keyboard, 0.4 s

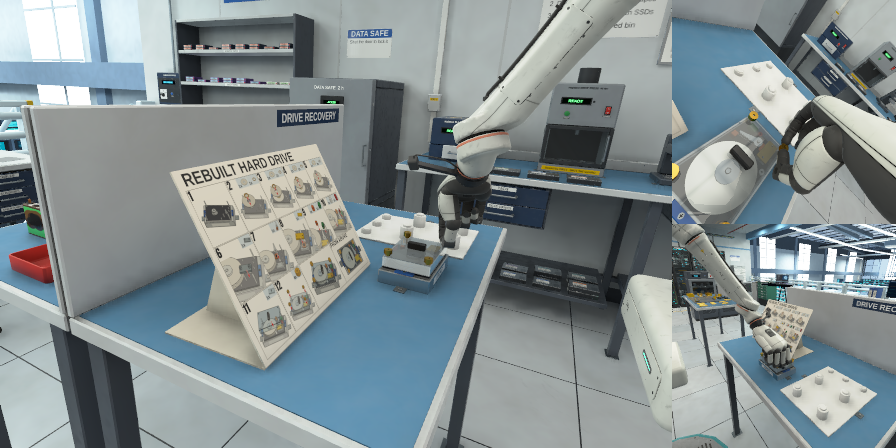R 262 317 856, 1 100 3, 19 -3 98, 0, tips 24 51 153, 26 82 156, 9 62 100, -14 57 90, -30 55 81. Base. Camera 369, 1 31 95, 100 -4 0

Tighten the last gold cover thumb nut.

> r1 w1 e34 index 0 -1 0 middle 0 0 -5 ring 0 1 -5 little -1 1 -4
